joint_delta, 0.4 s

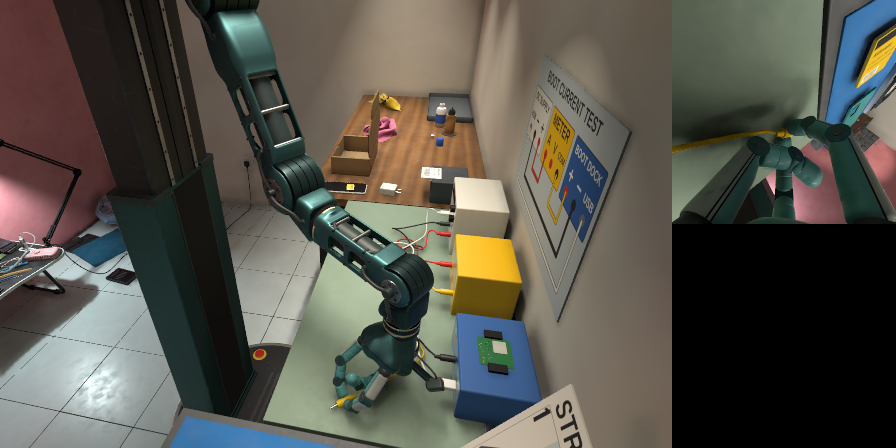R joints 32 20 62 0 -83 108, 354 -275 8, -49 -42 -77, -58 -50 64, 19, tips 0 29 104, 11 6 149, -11 6 148. Torso joints 773. Base. Camera 447 -690 629, -22 81 -54, 97 25 -2

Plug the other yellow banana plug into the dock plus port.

R479471607486422463485t500500500i486491490m514492490
